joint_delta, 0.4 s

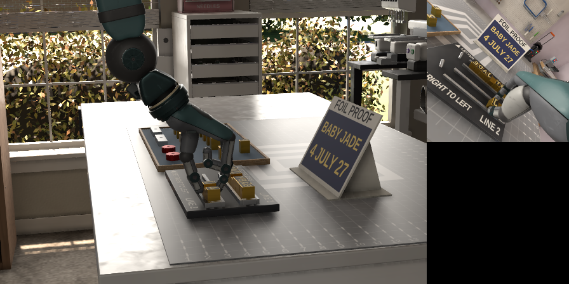R joints 91 72 97 -26 0, 67 -551 40, 0 0 -100, -2 -100 0, 6, tips 15 32 124, 16 61 125, 6 44 63. Torso joints 969. Base. Camera -991 -353 348, 96 -19 -22, -20 -98 -2

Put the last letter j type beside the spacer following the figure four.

R500501499500500504t500497500i500503500m500499500 B500500500
